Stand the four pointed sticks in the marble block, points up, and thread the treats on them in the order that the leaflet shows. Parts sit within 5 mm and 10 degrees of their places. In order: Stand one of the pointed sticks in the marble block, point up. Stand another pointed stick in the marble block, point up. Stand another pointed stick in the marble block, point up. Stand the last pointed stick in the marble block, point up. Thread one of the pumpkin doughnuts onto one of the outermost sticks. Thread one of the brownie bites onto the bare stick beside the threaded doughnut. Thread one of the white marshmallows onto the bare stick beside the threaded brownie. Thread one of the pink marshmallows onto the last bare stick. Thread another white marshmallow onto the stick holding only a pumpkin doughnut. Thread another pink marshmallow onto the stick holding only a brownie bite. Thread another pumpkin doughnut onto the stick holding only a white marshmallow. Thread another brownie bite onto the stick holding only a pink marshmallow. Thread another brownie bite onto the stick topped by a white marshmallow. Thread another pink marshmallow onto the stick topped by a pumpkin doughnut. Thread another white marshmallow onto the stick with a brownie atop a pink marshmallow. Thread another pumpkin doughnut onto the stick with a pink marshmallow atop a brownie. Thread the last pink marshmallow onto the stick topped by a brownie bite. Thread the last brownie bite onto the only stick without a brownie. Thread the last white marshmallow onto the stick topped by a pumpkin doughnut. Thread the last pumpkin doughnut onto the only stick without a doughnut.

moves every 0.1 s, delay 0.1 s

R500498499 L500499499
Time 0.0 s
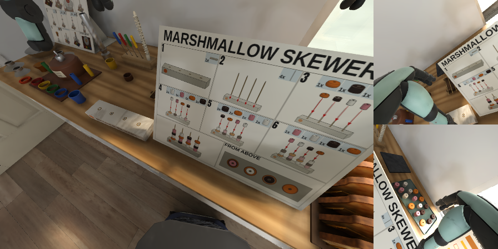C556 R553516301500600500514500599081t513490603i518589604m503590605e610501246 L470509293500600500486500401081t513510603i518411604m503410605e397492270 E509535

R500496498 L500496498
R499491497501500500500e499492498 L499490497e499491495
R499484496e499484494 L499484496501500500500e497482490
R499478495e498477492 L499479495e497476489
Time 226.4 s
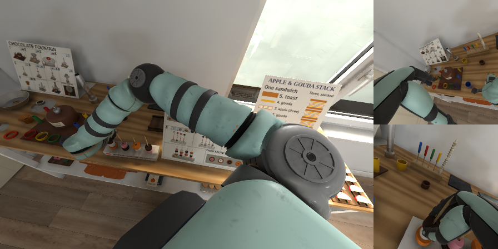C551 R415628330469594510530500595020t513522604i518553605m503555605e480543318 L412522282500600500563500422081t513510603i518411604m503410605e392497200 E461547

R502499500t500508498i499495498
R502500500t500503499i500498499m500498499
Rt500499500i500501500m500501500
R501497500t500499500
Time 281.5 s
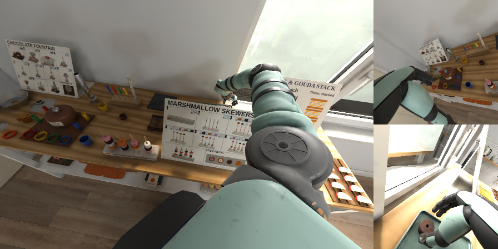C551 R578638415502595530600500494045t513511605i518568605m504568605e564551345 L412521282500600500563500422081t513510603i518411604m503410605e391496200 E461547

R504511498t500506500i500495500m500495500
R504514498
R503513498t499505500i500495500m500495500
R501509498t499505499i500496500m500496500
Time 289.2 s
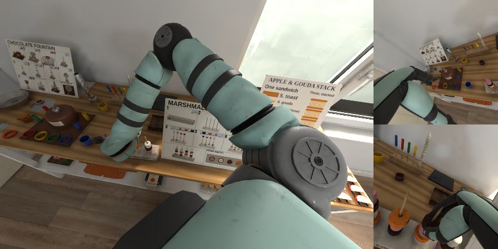C551 R446621325469595510530500595021t512523604i517557605m503556605e493528329 L412521282500600500563500422081t513510603i518411604m503410605e392496200 E461547

hold
R501499500t500505499i500497499m500499500
R501500500t499500500i500499500m500499500
Rt500499500i500501500m500501500
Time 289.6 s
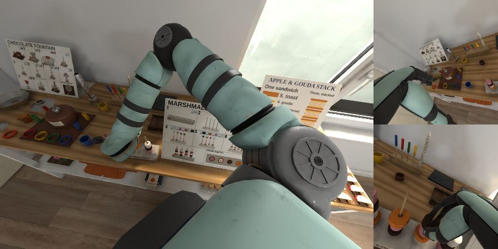C551 R446621326469595510530500595022t512523604i518557605m503557605e493528329 L412521282500600500563500422081t513510603i518411604m503410605e392496200 E461547

R501497500t500498500i500502500m500502500
R502490499t500498500i500503500m500503500
R502480499t500498500i500503500m500503500
R502467500t501493500i500507500m500507500
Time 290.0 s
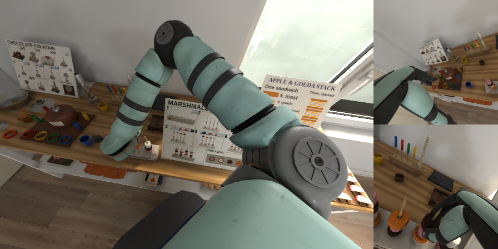C551 R447619325469595510530500595027t512520604i518560605m503559605e494527329 L412521282500600500563500422081t513510603i518411604m503410605e392496200 E461547

R503457502500501500500i500505500
R507456514500506500500
R511461528500511500500i500501500
R512467537500515500500
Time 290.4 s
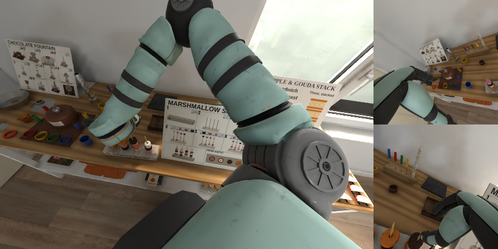C551 R448601330469594512536500593039t513514604i518565605m503565605e501514330 L412521282500600500563500422081t513510603i518411604m503410605e392496200 E461547

R514471542500517500500t500499500
R517475543500518500500
R521478543501518500500
R525482541501519500500
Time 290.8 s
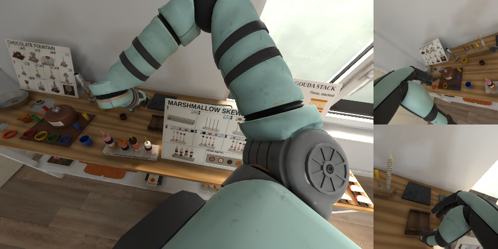C551 R455590349473595518558501581040t513513604i518565605m503566605e512508332 L412521282500600500563500422081t513510603i518411604m503410605e392496200 E461547

R530487538501519499500
R534493536501518499500
R538497535500519500500
R540500533500519500500
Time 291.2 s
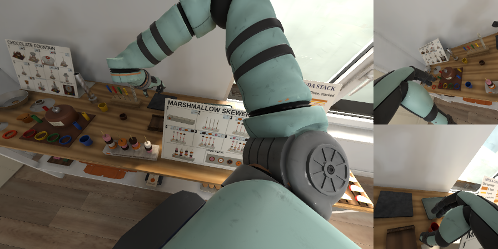C551 R468585366480595525579500562040t513513604i518565605m503566605e521507335 L412521282500600500563500422081t513510603i518411604m503410605e392496200 E461547

R540502531501518500500
R540506529501518500500
R539510527501519499500
R537515523500519499500
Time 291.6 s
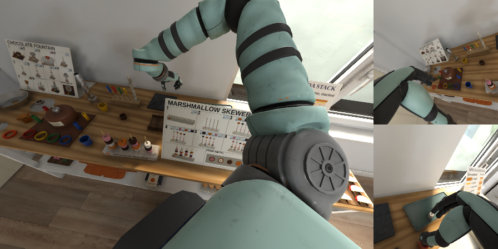C551 R486588380487595530593501537040t513513604i518565605m503566605e529509338 L412521282500600500563500422081t513510603i518411604m503410605e392496200 E461547

R535519520500518500500
R534524517501518500500
R534528514501519500500
R532533510501519500500
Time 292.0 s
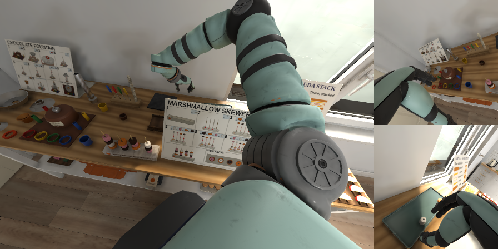C551 R502598389497595532600500509040t513513604i518565605m503566605e533516342 L412521282500600500563500422081t513510603i518411604m503410605e392496200 E461547

R531537508500518500500
R531539507500518500500
R531541506501518500500
R530541505501518500500
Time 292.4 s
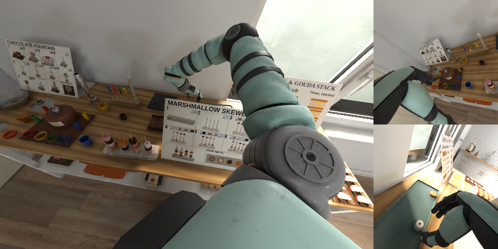C551 R516615393506595532598500481040t513513604i518565605m503566605e535529346 L412521282500600500563500422081t513510603i518411604m503410605e392496200 E461547

R527540505500517500500
R518537503500511500500
R509531500501504500500
R503517499501501500500
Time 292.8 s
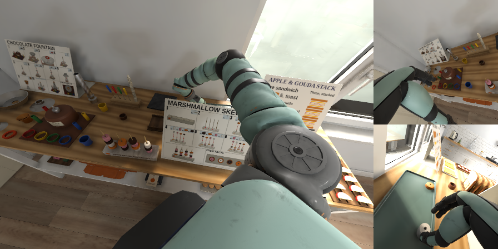C551 R525633395513595529592499461040t513513604i518565605m503566605e534544348 L412521282500600500563500422081t513510603i518411604m503410605e392496200 E461547

hold
hold
hold
hold
